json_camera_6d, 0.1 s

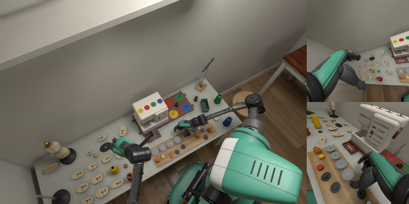R 196 230 1488, -17 76 63, -86 -42 27, 44, tips 15 6 124, 15 87 125, 6 44 74, -10 40 67, -22 39 60. L -113 211 904, 4 48 88, 79 53 -32, 96, tips 15 12 123, 21 -106 124, 4 -106 125, -13 -107 122, -28 -104 102. Base. Camera 1507, -4 -48 -88
{"right": {"position": [0.196, 0.230, 1.488], "rotation": [-0.473, 0.496, -0.729, -0.864, -0.425, 0.272], "gripper": 0.044, "thumb": [0.015, 0.006, 0.124], "index": [0.015, 0.087, 0.125], "middle": [0.006, 0.044, 0.074], "ring": [-0.010, 0.040, 0.067], "little": [-0.022, 0.039, 0.060]}, "left": {"position": [-0.113, 0.211, 0.904], "rotation": [0.617, -0.701, 0.357, 0.786, 0.528, -0.321], "gripper": 0.096, "thumb": [0.015, 0.012, 0.123], "index": [0.021, -0.106, 0.124], "middle": [0.004, -0.106, 0.125], "ring": [-0.013, -0.107, 0.122], "little": [-0.028, -0.104, 0.102]}, "base": [0.000, 0.000, 0.000]}

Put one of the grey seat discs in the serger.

{"right": {"position": [0.191, 0.246, 1.502], "rotation": [-0.473, 0.496, -0.728, -0.864, -0.425, 0.271], "gripper": 0.044, "thumb": [0.015, 0.006, 0.124], "index": [0.016, 0.087, 0.125], "middle": [0.006, 0.044, 0.074], "ring": [-0.010, 0.040, 0.067], "little": [-0.021, 0.039, 0.060]}, "left": {"position": [-0.113, 0.211, 0.904], "rotation": [0.617, -0.701, 0.357, 0.786, 0.528, -0.321], "gripper": 0.096, "thumb": [0.015, 0.012, 0.123], "index": [0.021, -0.106, 0.124], "middle": [0.004, -0.106, 0.125], "ring": [-0.013, -0.107, 0.122], "little": [-0.028, -0.104, 0.102]}, "base": [0.000, 0.000, 0.000]}
